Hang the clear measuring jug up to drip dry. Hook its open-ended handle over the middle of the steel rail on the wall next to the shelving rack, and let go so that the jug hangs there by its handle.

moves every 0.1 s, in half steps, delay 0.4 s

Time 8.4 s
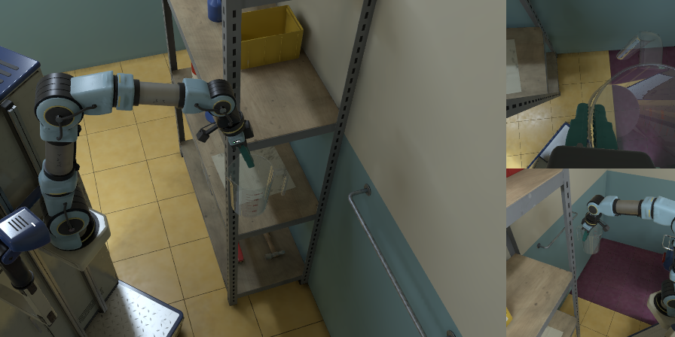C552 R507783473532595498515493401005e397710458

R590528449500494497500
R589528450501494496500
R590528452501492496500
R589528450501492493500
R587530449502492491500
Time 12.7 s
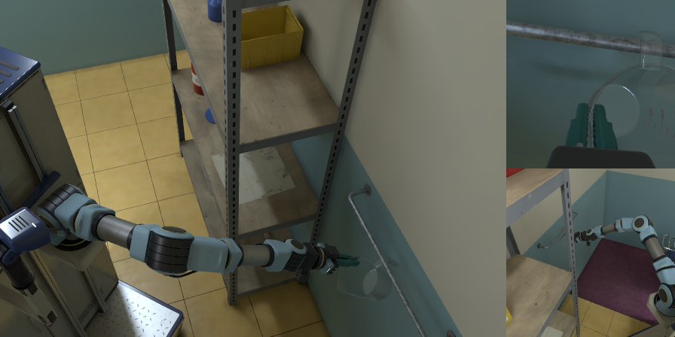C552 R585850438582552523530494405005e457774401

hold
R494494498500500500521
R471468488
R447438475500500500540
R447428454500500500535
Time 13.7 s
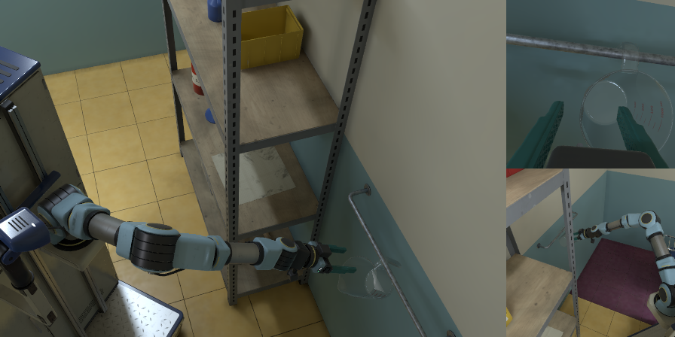C552 R578842434582552522530494405059e449763397

hold
hold
hold
R500498500
hold
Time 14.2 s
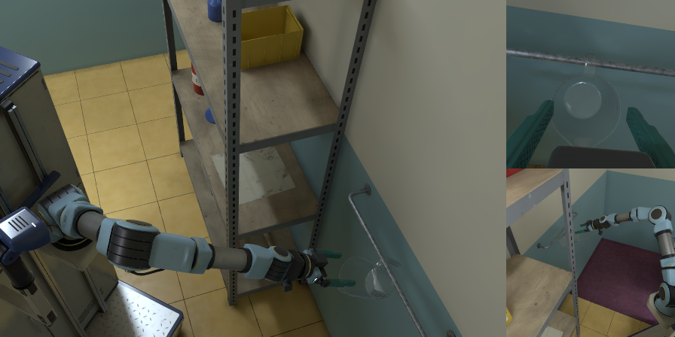C552 R572828420582552523530494405080e440755393

hold
hold
hold
hold
hold
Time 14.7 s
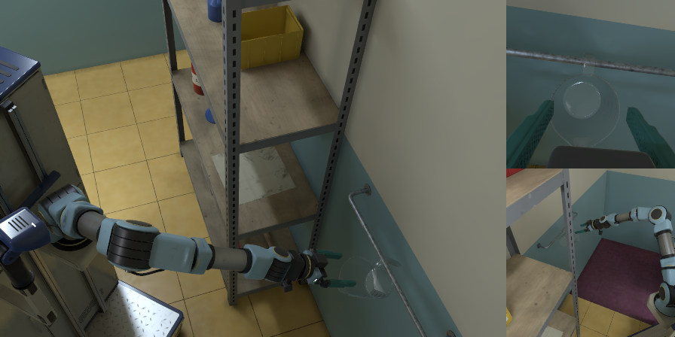C552 R573828419582552523530494405080e440755393

hold
hold
hold
hold
hold
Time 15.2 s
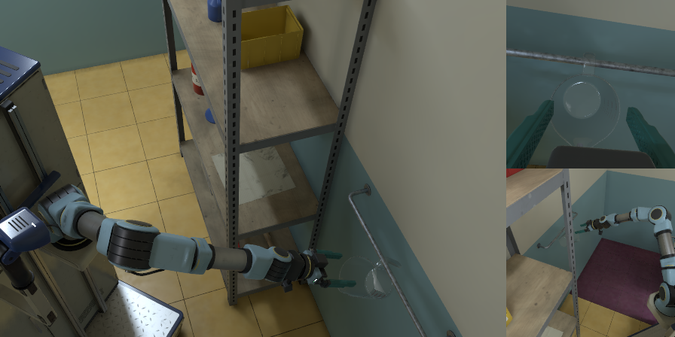C552 R573828419582552523530494405080e440755393

done
